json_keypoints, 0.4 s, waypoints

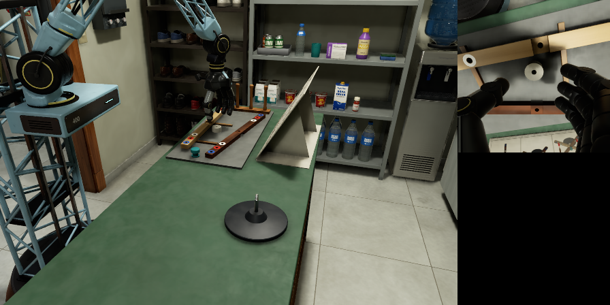R 549 337 93, -1 0 -100, 35 94 -1, 77, tips 0 -51 176, 30 49 178, 0 49 178, -30 49 178. Base. Camera 883 -958 574, -19 87 -45, 98 21 0
{"arm": {"points": [550.8, 337.1, 213.4, 532.6, 291.2, 93.9, 566.1, 381.8, 93.0], "thumb": [0.0, -51.2, 176.0], "index": [30.3, 48.7, 177.9], "middle": [0.0, 48.7, 177.9], "ring": [-30.3, 48.7, 177.9]}, "base": [0.0, 0.0, 0.000]}

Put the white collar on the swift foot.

{"arm": {"points": [546.6, 339.7, 152.1, 526.9, 294.7, 32.4, 564.1, 383.7, 31.7], "thumb": [0.0, -51.6, 176.0], "index": [30.3, 50.1, 178.4], "middle": [0.0, 49.2, 178.0], "ring": [-30.3, 49.2, 178.0]}}
